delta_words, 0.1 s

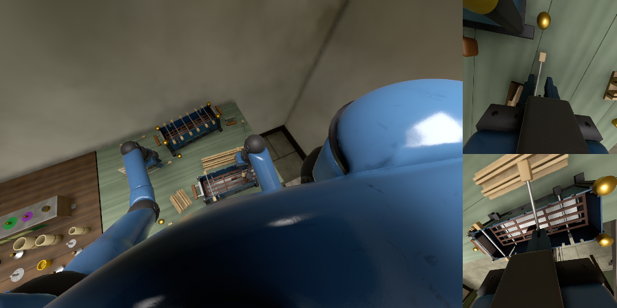R 53 714 270, -14 99 -2, 98 15 16, 4. L -418 833 339, 15 98 9, 53 0 -85, 23. Base. Camera 890, 0 90 43, 100 0 0

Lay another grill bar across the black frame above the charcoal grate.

R right 32 down 5 near 22 ccw 8 tipright 1 close 4 L right 0 B500500500
